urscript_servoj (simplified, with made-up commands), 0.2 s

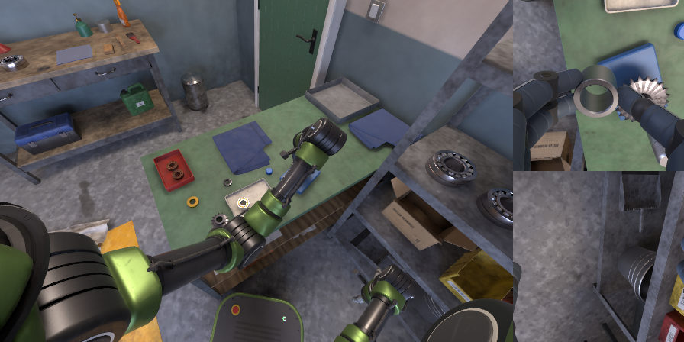R joints 41 -20 105 0 -100 0, 288 -399 722, 32 -27 -91, 68 -60 42, 126, tips 0 -75 146, 12 74 147, -12 74 147. L joints -38 33 94 -37 -104 -131, 567 -72 1044, 0 0 -100, 88 47 0, 26, tips 0 22 145, 12 -21 146, -12 -22 147. Torso joints 646. Base. Camera 105 10 1642, 58 9 -81, 15 -99 0
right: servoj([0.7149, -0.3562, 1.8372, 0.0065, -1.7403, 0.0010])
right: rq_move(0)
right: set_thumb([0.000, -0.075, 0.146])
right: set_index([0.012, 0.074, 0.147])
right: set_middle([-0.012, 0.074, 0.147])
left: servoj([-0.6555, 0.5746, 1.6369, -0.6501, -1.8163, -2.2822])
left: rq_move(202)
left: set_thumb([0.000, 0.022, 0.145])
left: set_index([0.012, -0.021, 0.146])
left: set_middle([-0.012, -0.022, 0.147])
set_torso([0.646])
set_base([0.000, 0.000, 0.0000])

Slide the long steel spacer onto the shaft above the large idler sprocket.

left: servoj([-0.6181, 0.7545, 1.4117, -0.6208, -1.7530, -2.2924])
left: rq_move(231)
left: set_thumb([0.000, 0.005, 0.139])
left: set_index([0.012, -0.008, 0.142])
left: set_middle([-0.012, -0.007, 0.142])
set_base([0.000, 0.000, -0.0004])
